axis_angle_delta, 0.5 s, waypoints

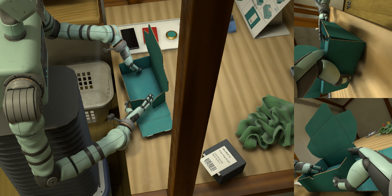R 394 -26 864, -3 98 -19, 98 7 18, 81, tips 12 15 101, 20 112 90, 3 117 96. L 442 182 827, 60 3 -80, -12 99 -5, 10, tips 12 -28 104, 17 -51 104, 4 -49 105. Base. Camera 309 -953 2082, 9 60 -79, 99 -17 -1

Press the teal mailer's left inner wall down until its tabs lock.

right position: 0.0 0.0 0.0; thumb: 0.0 0.0 0.0; index: 0.0 0.1 -0.1; middle: 0.0 0.0 0.0
left position: 0.0 0.0 -1.7; rotation: -0.69 0.70 0.18 0.2; gripper: 0.0; thumb: 0.0 -0.7 -0.2; index: 0.0 0.2 0.0; middle: 0.0 0.2 -0.1
base: 0.0 0.0 0.0
